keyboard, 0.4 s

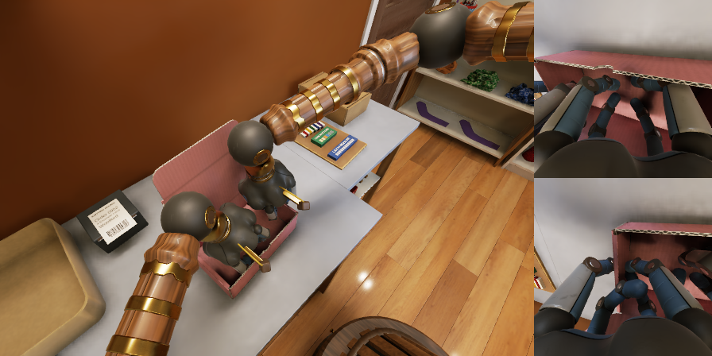R 13 571 379, 16 97 19, -98 18 -6, 11, tips 0 -16 180, 13 4 179, 2 15 180, 25 0 113. L -53 593 282, 26 92 30, 10 28 -95, 33, tips 0 33 178, 21 0 179, 0 -20 180, -36 -2 178. Base. Camera 623, -1 77 64, 100 1 0

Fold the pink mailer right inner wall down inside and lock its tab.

R> f10 s1 x11 thumb 0 -17 13 index 5 3 3 middle 1 4 3 L> z9
